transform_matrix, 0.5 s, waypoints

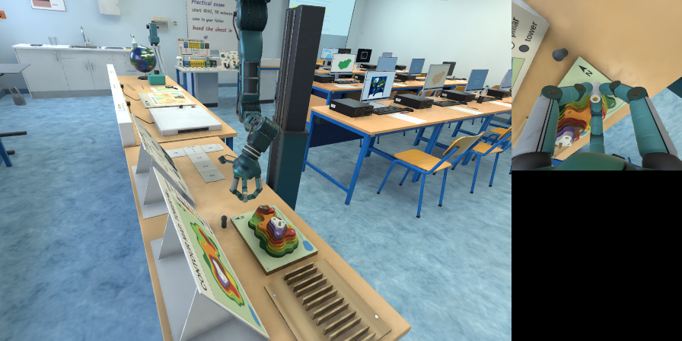R 115 342 904, -1 -4 -100, -87 -50 3, 12, tips 0 -16 150, 11 7 149, -12 7 149. Base. Camera 224 1054 1407, -17 -86 -49, -99 15 7
matrix: 0.499 -0.867 -0.009 0.115 -0.866 -0.498 -0.037 0.342 0.027 0.026 -0.999 0.904; gripper: 0.012; thumb: 0.000 -0.016 0.150; index: 0.011 0.007 0.149; middle: -0.012 0.007 0.149
base: 0.000 0.000 0.000

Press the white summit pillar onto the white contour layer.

matrix: 0.865 -0.501 -0.002 0.052 -0.501 -0.865 -0.017 0.455 0.006 0.016 -1.000 0.939; gripper: 0.000; thumb: 0.000 0.004 0.139; index: -0.012 -0.007 0.132; middle: 0.012 -0.007 0.132
